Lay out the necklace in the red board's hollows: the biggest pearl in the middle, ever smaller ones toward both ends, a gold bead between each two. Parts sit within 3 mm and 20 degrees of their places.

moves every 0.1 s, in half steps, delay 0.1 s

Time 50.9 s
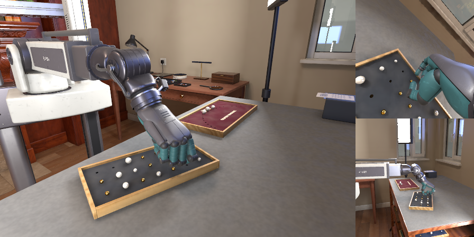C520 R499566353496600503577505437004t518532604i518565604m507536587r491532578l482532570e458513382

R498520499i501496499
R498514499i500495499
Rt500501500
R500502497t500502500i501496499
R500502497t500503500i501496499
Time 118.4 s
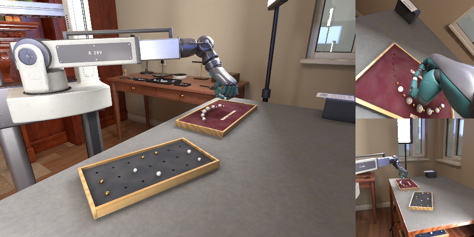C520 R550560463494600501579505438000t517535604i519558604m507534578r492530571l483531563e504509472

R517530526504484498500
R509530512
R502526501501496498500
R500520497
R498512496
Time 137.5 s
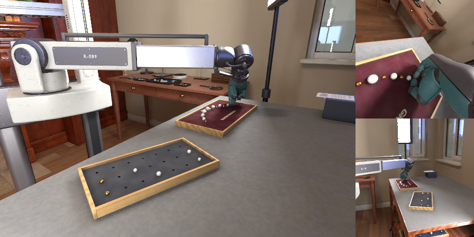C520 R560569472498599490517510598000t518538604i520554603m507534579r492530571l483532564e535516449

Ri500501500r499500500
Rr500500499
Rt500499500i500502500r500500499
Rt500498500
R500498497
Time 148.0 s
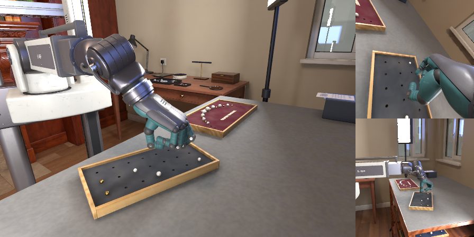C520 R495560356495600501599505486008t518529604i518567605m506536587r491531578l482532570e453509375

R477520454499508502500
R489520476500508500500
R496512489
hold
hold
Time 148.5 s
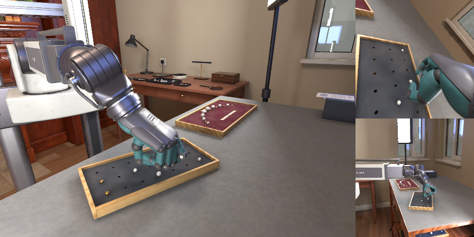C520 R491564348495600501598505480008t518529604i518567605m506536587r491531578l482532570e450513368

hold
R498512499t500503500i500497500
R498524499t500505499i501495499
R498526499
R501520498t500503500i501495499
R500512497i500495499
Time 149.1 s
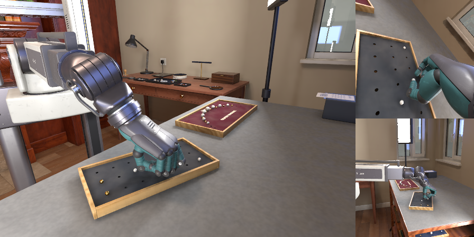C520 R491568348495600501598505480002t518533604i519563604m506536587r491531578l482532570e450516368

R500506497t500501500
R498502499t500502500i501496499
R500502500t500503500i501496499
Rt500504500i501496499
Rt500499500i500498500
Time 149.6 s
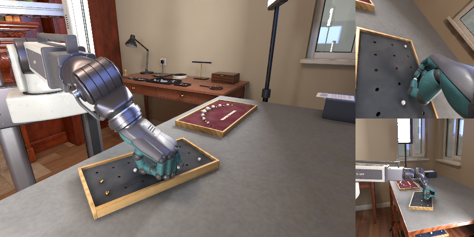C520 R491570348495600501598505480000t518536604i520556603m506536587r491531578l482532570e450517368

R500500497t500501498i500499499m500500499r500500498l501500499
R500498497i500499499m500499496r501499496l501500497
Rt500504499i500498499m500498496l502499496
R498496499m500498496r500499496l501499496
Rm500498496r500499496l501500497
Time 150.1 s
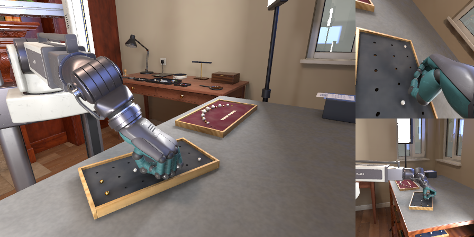C520 R491569348495600501598505480000t517537604i519555603m507535583r492531575l483531567e450517368

R500496497i501498499m500499496r500499496l501500498
R500492497i501497499r500499496
R498486499m500500498l501500499
R500482500t501503498i500497498
R501482498
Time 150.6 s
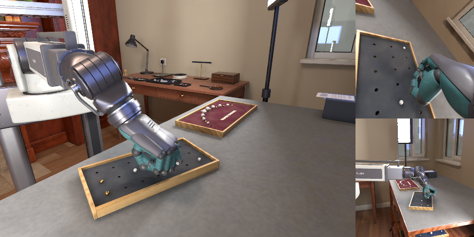C520 R491567348495600501598505480000t517537604i520555603m507533579r492529571l483531563e450515368

R500488497
hold
hold
hold
R507486508500494500500
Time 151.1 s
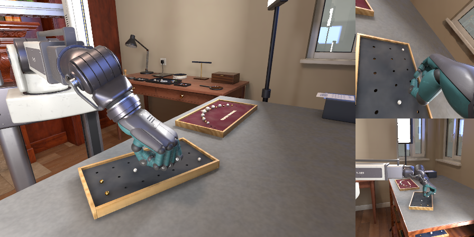C520 R491565348495600501598505480000t518538604i519555603m507534578r492529571l483531563e450513368

R514474521500486500500
R527474544500480500500
R538482562500478500500
R546490577500476500500
R550496585500476500500
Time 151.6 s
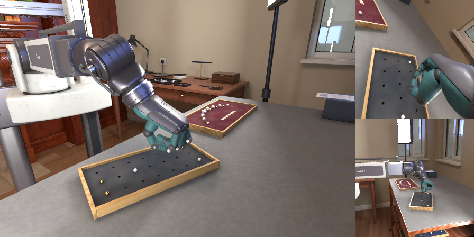C520 R498560359495600500600505495000t518538604i519555603m507534578r492529571l483531563e454509373

R551500588501476498500
R552500586501476498500
R552500586503476500500
R553500588503476500500
R553500588501476498500
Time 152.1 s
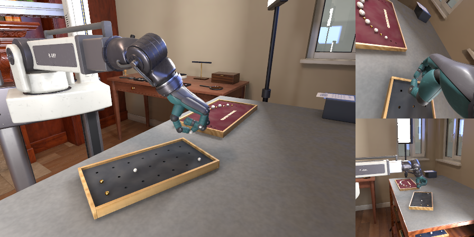C520 R511560383495600499598506516000t518538604i519555603m507534578r492529571l483531563e466509387

R553500588501476498500
R552500586503476500500
R552500586503476500500
R552500586501476498500
R552500586501476498500
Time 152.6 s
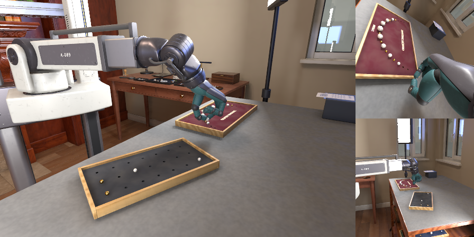C520 R525560406495600498593506538000t518538604i519555603m507534578r492529571l483531563e480509402

R552500586501476498500
R552498586501476498500t499502498r500500498
R552498586503476500500
R552500586503476500500
R553500585501476498500
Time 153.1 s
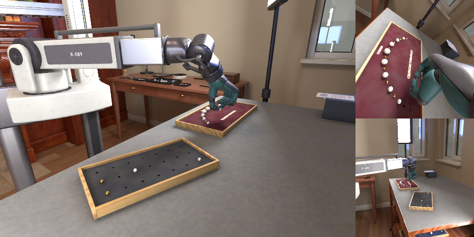C520 R539560430496600497582505557000t517538604i519555603m507534578r492529570l483531563e495509417

R552500586501476498500
R552498586500476500500
R552498586502476501500
R553500585503476500500
R551502583501476498500
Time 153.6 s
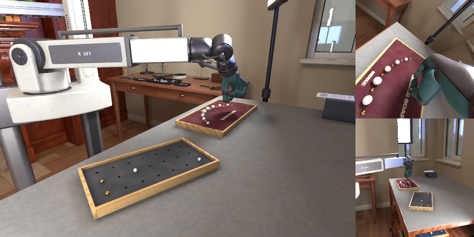C520 R553560453496600496567506574000t517538604i519555603m507534578r492529570l483531563e512508433

R546506577501478498500
R541512568501480498500
R530522549503480500500
R518528529503484500500
R507530511501490498500
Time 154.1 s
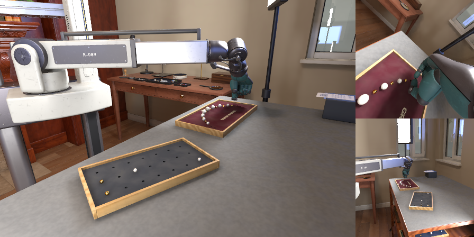C520 R563563471497600495552506586000t517538604i519555603m507534578r492529570l483531563e528511447

R502526501
R500518497
R500512497
R500506497
R500502497
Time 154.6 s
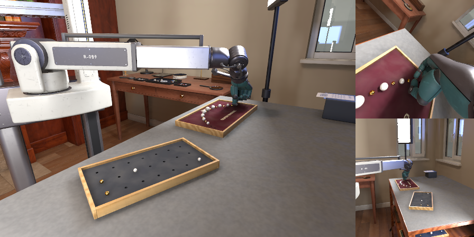C520 R564569472498600495549505587000t517538604i519555603m507534578r492529570l483531563e530516448

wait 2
R501500496t500501499i500498499r500500499
Rt499500500i500501500r500501500
R499500494t500499500r499500500
Rr500500499
R500500497t501498500i500501500r500500499
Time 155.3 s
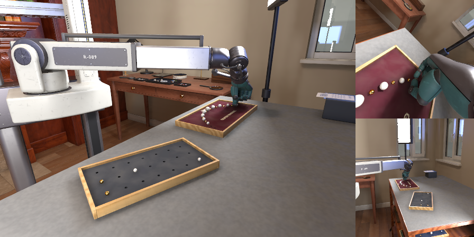C520 R564569472498600495549505587000t517537604i519556603m507534578r492530571l483531563e530517448

Rt500498500i499502501
hold
R500488497t500496501i499505501m500501503r500500502l500500502
R498474496t500493501i499508501m500501505r499501503
R490462484500510500500t500495501m500501505r499500504l500500502
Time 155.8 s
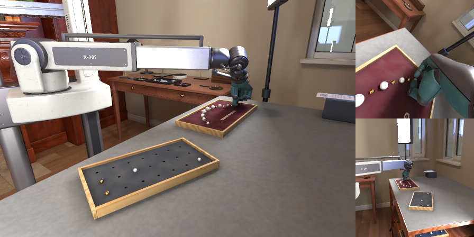C520 R564569472498600495549505587000t517534604i519559604m507534579r492530571l483531563e530516448

R477456467500520500500t500498499m500501504r499501503l500500502
R460464441500526500500m500501503r500501503l500500502
R445478421500528500500m500501503r500501503l500501502
R436490409500528500500l500501502
R436496407500530500500l500501504
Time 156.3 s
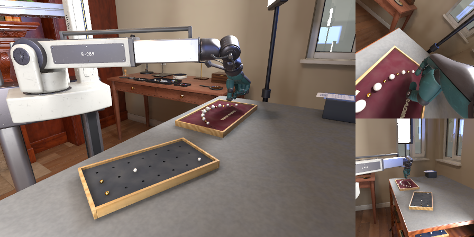C520 R557560461497600496563505577006t517530604i518566605m507535586r491531577l483531566e518509440

R436498407500530500500
R434500405502530501500
R434500405499530502500
R436500404499530502500
R434500405499530502500
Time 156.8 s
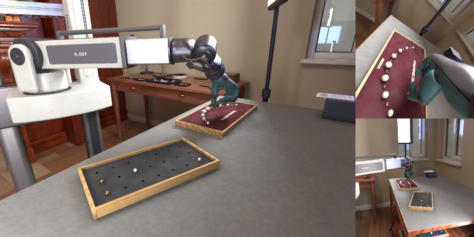C520 R540560437496600498582504557006t517530604i518566605m507536587r491531579l482532570e496509424

R434500405499530502500
R436500407499530502500
R436500407499530502500
R436500407499530502500
R434500405499528502500
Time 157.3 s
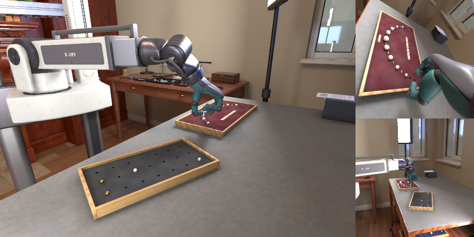C520 R523560412496600499594505532006t517530604i518566605m507536587r491531579l482532570e477509410

R436500404499528502500
R436500404499530502500
R436500407499530502500
R436500407499530502500
R434500405499530502500
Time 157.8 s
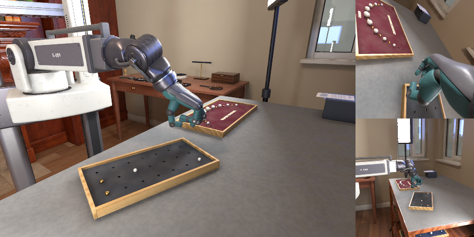C520 R506559388495600500600505506006t517530604i518566605m507536587r491531579l482532570e460509396

R436502404499530502500
R436502404497530500500
R436500404497530500500
R434500405499530502500
R434500405499530502500
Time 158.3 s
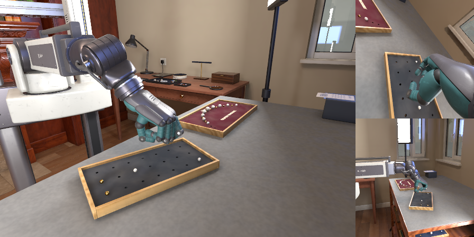C520 R489559364496600501598504479006t517530604i518566605m507536587r491531579l482532570e446509383

R436502404499530502500
R437504405499530502500
R446510417499528502500
R453516433499526502500
R471520457499524502500
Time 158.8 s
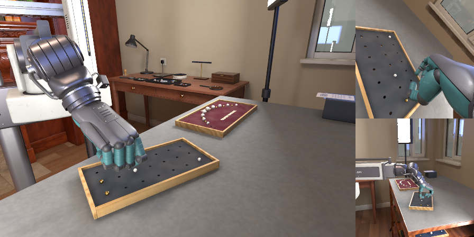C520 R472560340496600503589505454006t517530604i518566605m507536587r491531579l482532570e434510369

R484522475499520502500
R494516488
R499506494500504500500
hold
hold
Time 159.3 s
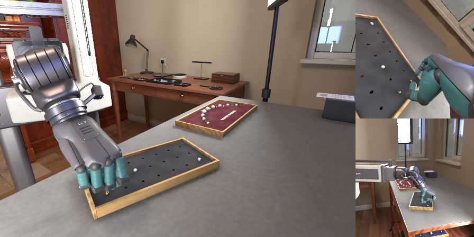C520 R468564334496600503581505442006t517530604i518566605m507536587r491531579l482532570e432513366

R501512498t500501500i500499500
R500522497t500505500i500495499
R500526497
R500520497i501495499
R501514498t500502500i501496499
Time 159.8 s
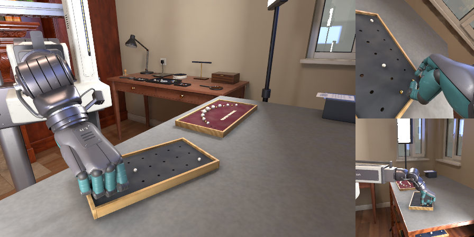C520 R468568334496600503581505442001t517533604i518562604m507536587r491531579l482532570e432515366

Ri501496499
R498502499t500502500i500496499
R498502499t500503500i500496499
Rt500504500i500496499
Rt500504500
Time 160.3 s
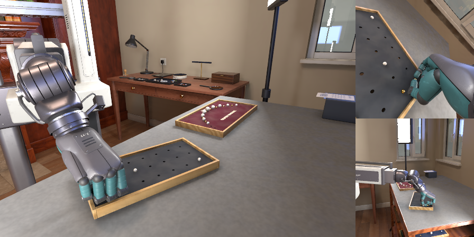C520 R468570334496600503581505442000t517537604i519556603m507536587r491531579l482532570e432517366

Rt500500499i500499500r500500499
R500498497t500501498i500499499m500499497r500499496l500500498
Rt501501498m500498496l501499497
R500496497t501502499i501498499m500498496r500499496l501499497
R501492498m500499496r500499496l501500497
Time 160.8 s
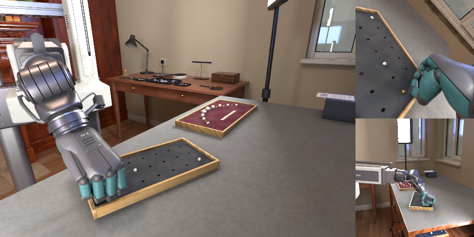C520 R468569334496600503581505442000t517538603i519555603m507535584r491531576l482532567e432517366

R500486500r500499496
R500480500i500497499m500500497r500499496
R498480499
R500486497
hold
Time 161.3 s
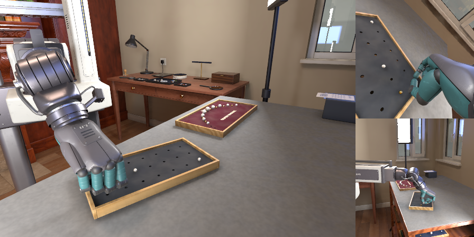C520 R468565334496600503581505442000t518538604i520554603m507534580r491530572l483531564e432514366

hold
hold
R507488508500494500500
R515476520500490500500
R532474540499486502500
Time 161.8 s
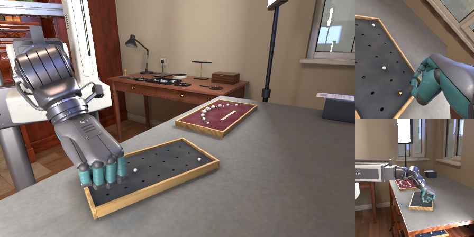C520 R469563335496600503583505444000t518538604i520554603m507534579r491530572l483531564e432512367

R547482560500484503500
R558490576502482501500
R563496582503482500500
R564500583502480501500
R563500582502480501500
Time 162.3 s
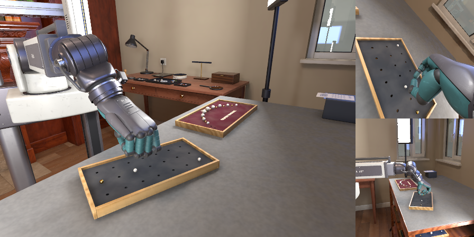C520 R483559353494600502590506457000t518538604i520554603m507534579r491530572l483531564e441509378

R563500582503482500500
R563500585503482500500
R564502583502480501500t499502499i500497498m500500499r500500497
R563500582502480501500
R563500582503482500500
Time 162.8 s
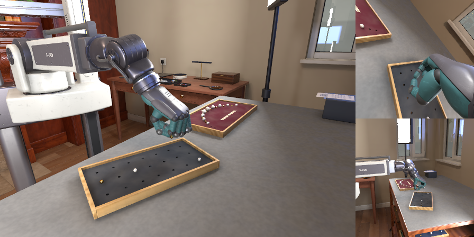C520 R499560376492600501596508474000t518538604i519554603m507534579r492530572l483531564e454508392

R563500582503482500500
R563500582503482500500
R564500583503480500500
R564500583502480501500
R561502581502482501500
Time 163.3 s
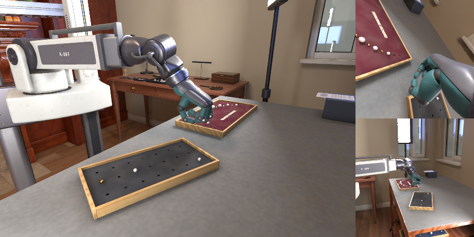C520 R516560398490600500599509490000t517538604i520554603m507534578r492530571l483531563e469508406

R556508574501482498500
R549514564501484498500
R537524544503486500500
R523532526503488500500
R510532510501492498500
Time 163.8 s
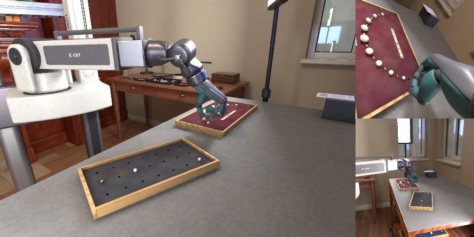C520 R528564415490599499599510505000t517538604i520554603m507534578r492530571l483531563e482510418

R503526502
R500518497
R500512497
hold
R500502497
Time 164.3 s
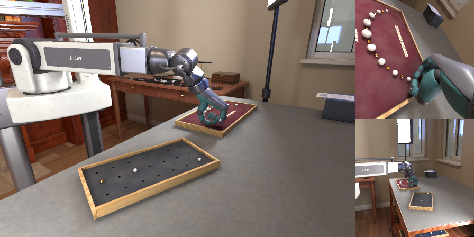C520 R529569416490600499599510507000t517538604i520554603m507534578r492530571l483531563e483515418

hold
hold
R498500496
R497500495
hold
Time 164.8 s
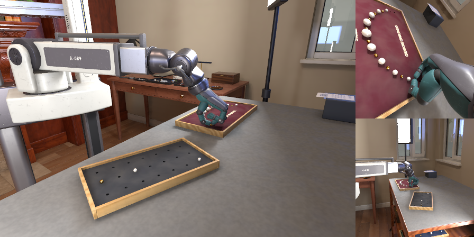C520 R529569416490600499599510507000t517538604i520554603m507534578r492530571l483531563e483516418

hold
R500500497
hold
Ri500498499r500500499l501500500
Rt500501500i500499500l501500500
R501502498t500499500i500501500r499500500l500500501
Rr499500500l500500501
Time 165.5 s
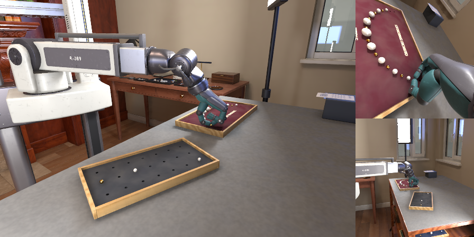C520 R529569416490600499599510507000t517538604i519554603m507534578r492530571l483531563e483516418

Rt500498500i500501500r500500499
Ri500502500r500500499
Rt500496501i499503501
R500498497t500499500m500500501r500500501l500500501
R500488497t500496500i499505501m500501503r500501503l500500503
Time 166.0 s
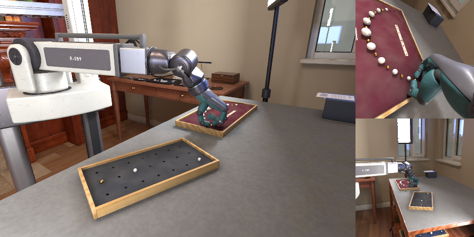C520 R529570416490600499599510507000t517534605i519557603m507534578r491530572l483531563e483516418

R498476496t501494500i499508501m500501505l500500504
R487462485502502501500i499507501m499501505r500501503l500501505
R473456469502504501500t500498500m499501504r500501503
R452464447500506500500t500501499m500501503
R433478427500508500500m500501502l500501502
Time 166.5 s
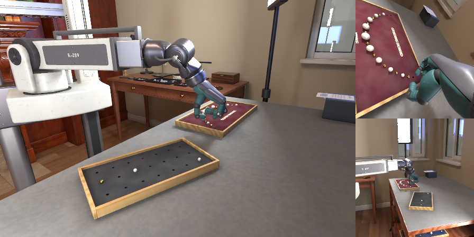C520 R525562412490599500599510505006t518529605i518565605m506535585r491531577l482532569e481510416

R423490417500508500500m500501502
R421498413499508502500
R421500413499508502500l500500501
R421500413502508501500
R421500413502508501500
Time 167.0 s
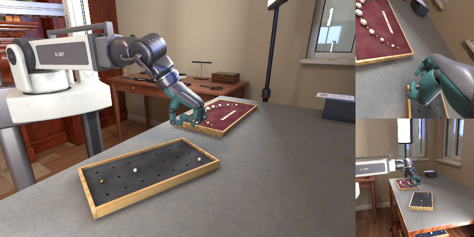C520 R506559390491600500600509498006t518530604i518565605m506536587r491532578l482532570e463508402

R422500411499508502500
R424500412499508502500
R423500414499508502500
R421502413499510502500
R421502413499510502500
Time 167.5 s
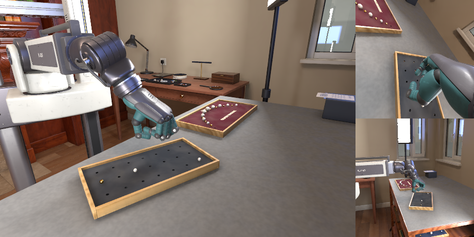C520 R485559368491600501599509491006t518530604i518565605m506536587r491532578l482532570e447508385

R421502413499508502500
R423504414499508502500
R432510424499508502500
R447516438499506502500
R465520460499506502500
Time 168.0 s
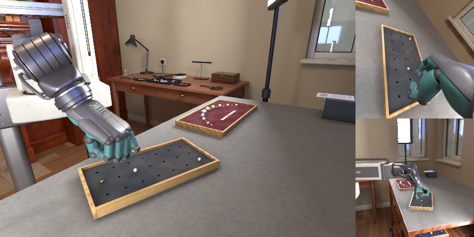C520 R466561347491600502598509483006t518530604i518565605m506536587r491532578l482532570e431509369

R480520477500506503500
R491514488
hold
hold
hold
R500512500t499503501i500497500
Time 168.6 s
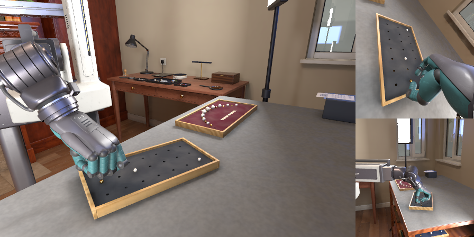C520 R462564343490599502597511480006t518530604i518565605m506536587r491532578l482532570e428512365

R501522498t500505500i501495499
R501524498
R501520498i501495499
R500514500t500502500i501496499
Ri501496499
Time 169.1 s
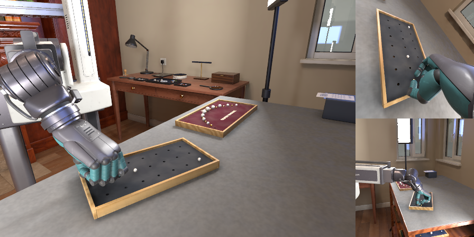C520 R463569343489599502597511480000t518535604i519560604m506536587r491532578l482532570e428515365

R500502497t499502500i500496499
R500502497t500503500i500496499
Rt500504500i500496499
Rt500502500i500499500
Rt500501498i500498499m500499498r500499498l501500499
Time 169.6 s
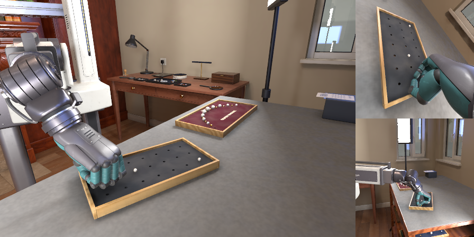C520 R463570343490599502597511480000t517538604i519554603m506536587r491532578l482532570e428516365

R500498497m500498496r500499496l501499497
Rt501502498i501497498m500498496l501499496
R501496498m500498496r500499496l501499496
R500492500t500502499m500499496r500499496l501500497
R498486499r500499496
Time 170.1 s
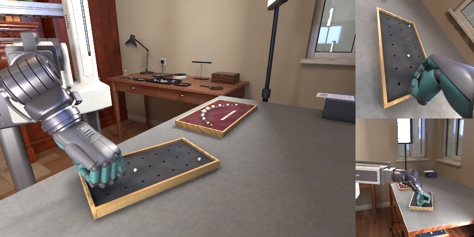C520 R463569343490599502597511480000t518538604i520554603m506534583r492531574l482531566e428515365

R500480497
R501478498m500500498r500500497
R501486498
hold
hold
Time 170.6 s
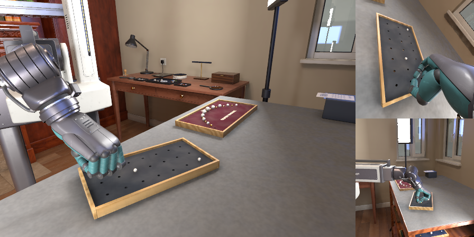C520 R463565343490599502597511480000t518538604i520554603m506534579r492530571l483531563e428512365

R505488507501494498500
R515476520501488498500
R533474539501484498500
R550482557500482497500
R561490571501480498500
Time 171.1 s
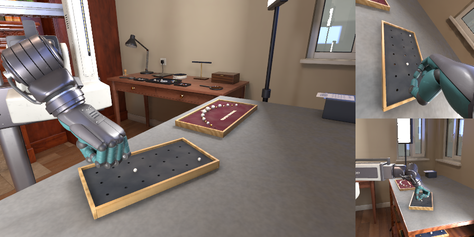C520 R466561347490600502599510487000t518538604i520554603m506534578r492530571l483531563e430509367

R565496576501478498500
R566500577502478497500
R565500579502478497500
R565500579502480497500
R566500577502480497500
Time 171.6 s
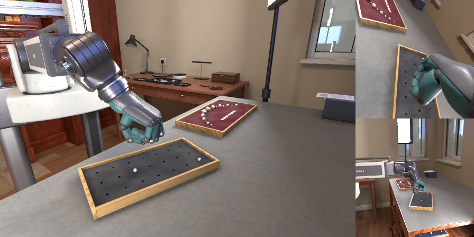C520 R483560368491600500599509506000t518538604i520554603m506534578r492530571l483531563e443508380

R568500579502478497500
R568500579502478497500
R566500577502478497500
R566500577502480497500
R568500579502480497500
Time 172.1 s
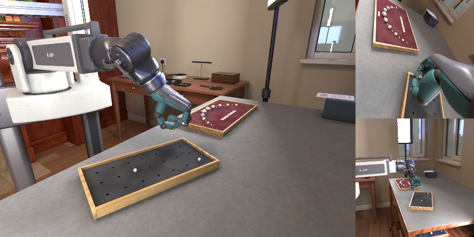C520 R501559389493600499597507525000t518538604i520554603m506534578r492530571l483531563e458508393

R566500577502478497500
R566500577502478497500
R566500577502480497500
R566500577502480497500
R566500577502478497500
